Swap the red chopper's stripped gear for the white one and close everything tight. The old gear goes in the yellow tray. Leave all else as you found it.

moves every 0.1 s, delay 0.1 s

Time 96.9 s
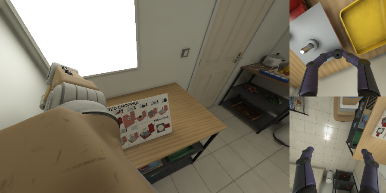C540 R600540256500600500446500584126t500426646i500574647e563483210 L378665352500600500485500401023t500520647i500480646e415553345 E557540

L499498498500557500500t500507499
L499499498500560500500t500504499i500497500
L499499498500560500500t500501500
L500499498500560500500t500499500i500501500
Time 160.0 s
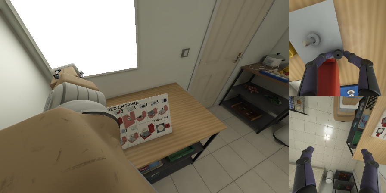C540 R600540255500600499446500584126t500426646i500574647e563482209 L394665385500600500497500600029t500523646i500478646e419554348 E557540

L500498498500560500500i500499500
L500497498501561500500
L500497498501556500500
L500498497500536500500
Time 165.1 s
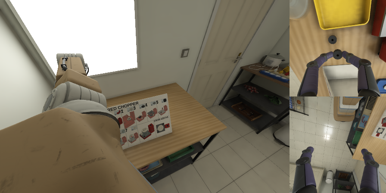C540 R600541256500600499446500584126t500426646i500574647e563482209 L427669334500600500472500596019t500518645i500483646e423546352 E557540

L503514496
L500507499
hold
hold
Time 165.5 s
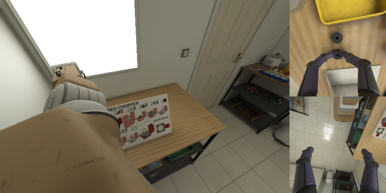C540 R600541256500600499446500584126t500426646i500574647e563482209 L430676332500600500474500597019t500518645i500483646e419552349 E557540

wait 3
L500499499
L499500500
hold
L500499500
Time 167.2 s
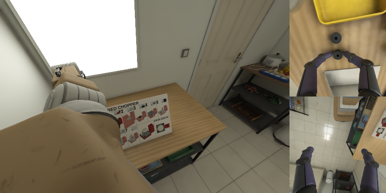C540 R600541256500600499446500584126t500426646i500574647e563482209 L429676333500600500474500597034t500525645i500475646e419553349 E557540

L500496498
L500488498t500501500
L498480500
L493476503
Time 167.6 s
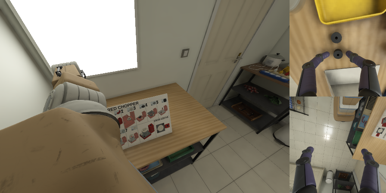C540 R600541256500600499446500584126t500426646i500574647e563482209 L430675333500600500474500597043t500530646i500470647e420551350 E557540

L486477509500499500500
L475481517500497500500
L466486524500496500500
L462490528500496499500
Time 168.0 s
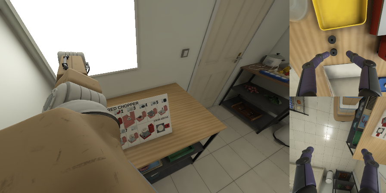C540 R600541256500600499446500584126t500426646i500574647e563482209 L424666337499600500472500596044t500531646i500470647e426542354 E557540

L462492530
L464493532501498500500
L465493535
L468493537501500500500
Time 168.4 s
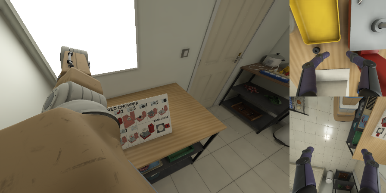C540 R600541256500600499446500584126t500426646i500574647e563482209 L408663350500600500468500595044t500531646i500470647e427540355 E557540

L470493536500501500500
L468493532
L468494523
L472495511501498501500
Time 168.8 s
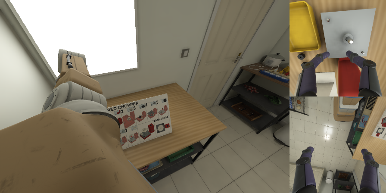C540 R600541256500600500446500584126t500426646i500574647e563482208 L395661365501600499469501595044t500531646i500470647e424543353 E557540

L479495501
L488496497501498500500
L495498498
hold
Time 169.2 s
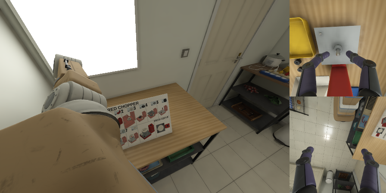C540 R600541255500600500446500584126t500426646i500574647e563482208 L386659368500600499466501594044t500531646i500470647e420546350 E557540

hold
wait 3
L500498498
hold
L500498498
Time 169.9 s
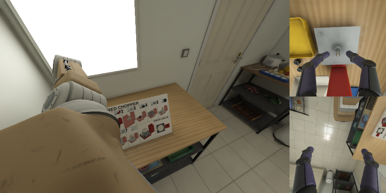C540 R600541256500600499446500584126t500426646i500574647e563482209 L386659368500600500466500594044t500531646i500470647e420547350 E557540

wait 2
L500506499
L501514499
L501517498
L500514498
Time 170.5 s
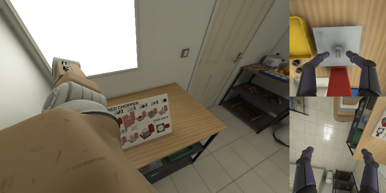C540 R600541256500600500446500584126t500426646i500574647e563482209 L386663368500600500466500594044t500531646i500470647e418549349 E557540

hold
L500501499
hold
L500498498
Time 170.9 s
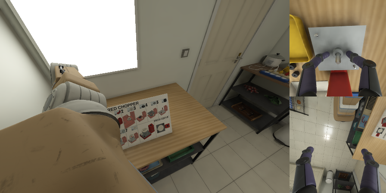C540 R600541256500600500446500584126t500426646i500574647e563482209 L386667368500600500466500594044t500531646i500470647e417552347 E557540

hold
hold
Lt500495500i500505500
hold
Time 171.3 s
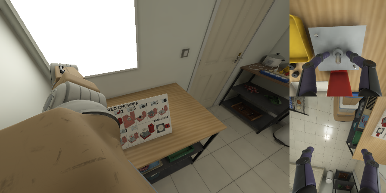C540 R600541256500600499446500584126t500426646i500574647e563482209 L386667368500600500466500594044t500530646i500470647e417552347 E557540

Lt500495500i500505500
Lt500495500i500505500
Lt500495500i500505500
Lt500499500i500505500
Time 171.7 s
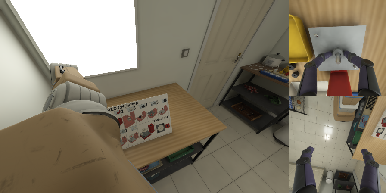C540 R600541256500600499446500584126t500426646i500574647e563482209 L386667368500600500466500594031t500524646i500476647e417552347 E557540

Lt500499500i500501500
Lt500491497i500513496
Lt500482493i500524490
Lt500477490i500531485
hold
Lt500481493i500527488
Lt500488496i500518493
Lt500491498i500514496
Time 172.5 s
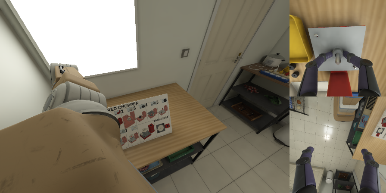C540 R600541256500600499446500584126t500426646i500574647e563482208 L386667368500600500466500594025t500521645i500479646e417552347 E557540

hold
L500497499t500490497
L500490498
L500482498
L500475498
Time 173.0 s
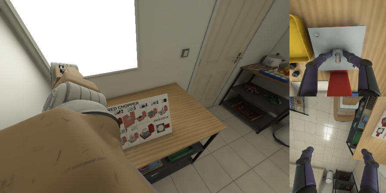C540 R600541256500600499446500584126t500426646i500574647e563482209 L386666368500600500466500594026t500522646i500479647e417551347 E557540

L500472498
L500470499t500489496i500516494
L500469498t500486495i500519493
L502474492500498500500t500484494i500523491
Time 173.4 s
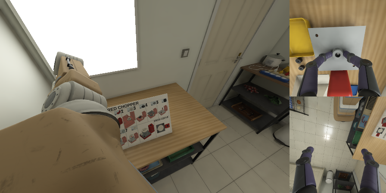C540 R600541255500600499446500584126t500426646i500574647e563482208 L386655368500600500466500594026t500522646i500479647e422544352 E557540

Re498501503 L506483483500495500500t500482493i500526489e508486505
L512493471500489499500t500481492i500529487
L518500461500485499500t500479491i500531485
L523505456500483500500
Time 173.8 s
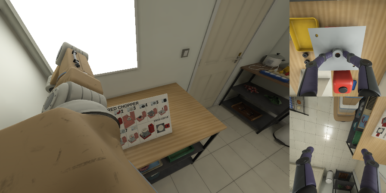C540 R600541255500600499446500584126t500426646i500574647e563482208 L389648362500600501458499591025t500521646i500479646e427537354 E557540

L528508456499482500500
L533509461499483499500
L537510463500486499500
L539510465
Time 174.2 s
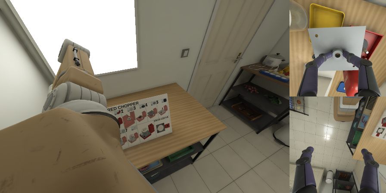C540 R600541256500600499446500584126t500426646i500574647e563482209 L400651345500600501437499578025t500521645i500479646e429535355 E557540

L538510466499500500500
L537510465499505500500
L535510463499508499500
L533511461499508499500
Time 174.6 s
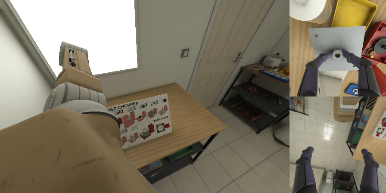C540 R600541256500600499446500584126t500426646i500574647e563482209 L416657330499600501434499575025t500521645i500479646e427537355 E557540

L531513460500507500500
L527516458500510500500
L523519458500514499500
L516523465500516499500
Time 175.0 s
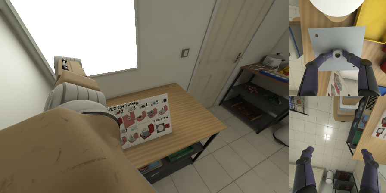C540 R600541256500600499446500584126t500426646i500574647e563482209 L429663314500600500444500583025t500521645i500479646e419549350 E557540

L510525476500515500500
L504521487500509500500
L501515495
L499507499500501500500
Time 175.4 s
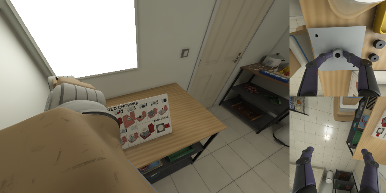C540 R600541256500600500446500584126t500426646i500574647e563482209 L435673304500600500462500592025t500521645i500479646e413563341 E557540

hold
hold
Lt500484494i500524490
Lt500494498i500508497
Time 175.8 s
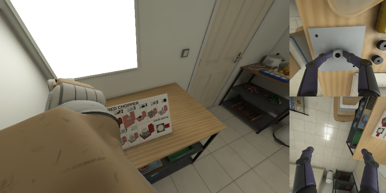C540 R600541256500600499446500584126t500426646i500574647e563482209 L434675304500600500463500593026t500521646i500479646e413565340 E557540

Lt500501500i500499500
Lt500503500i500497500
Lt500504500i500496500
Lt500503500
Lt500502500
Lt500502500
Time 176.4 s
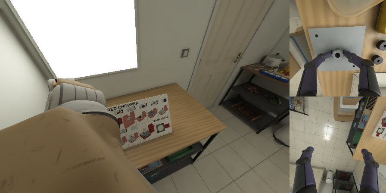C540 R600541256500600500446500584126t500426646i500574647e563482209 L434675304500600500463500593035t500526646i500474646e413565340 E557540

L500498498i500499500
L500491498
L499483500
L494477508
L488476517
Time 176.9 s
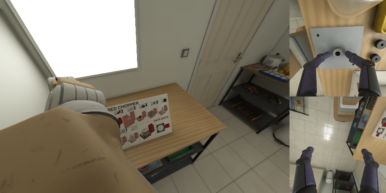C540 R600541256500600499446500584126t500426646i500574647e563482209 L435672304500600500463500593037t500527646i500473646e413562341 E557540

L483479530500499500500
L477482542500498500500
L474484548
L474484548500499500500
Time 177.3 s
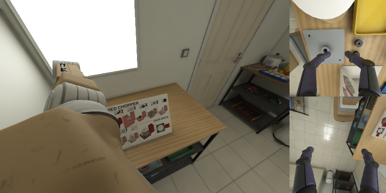C540 R600541256500600500446500584126t500426646i500574647e563482209 L428664316500600500461500592037t500527646i500473646e420548350 E557540

L473485547e524475514
L470486545501499500500e520482510
L467486543e512487505
L465485542500499500500
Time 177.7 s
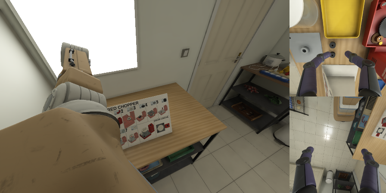C540 R600540256500600500446500584126t500426646i500574647e562482209 L416657337500600500460500592037t500527646i500473646e429536356 E557540

L463485540500498500500
L461486537
L460490536501499500500
L461495535
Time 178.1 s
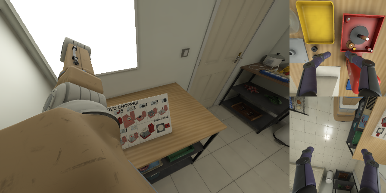C540 R600540256500600500446500584126t500426646i500574647e562482209 L400651355500600499458501591037t500527646i500473646e430534356 E557540

L468501528501499500500
L478506519
L488506509501499501500
L495502503
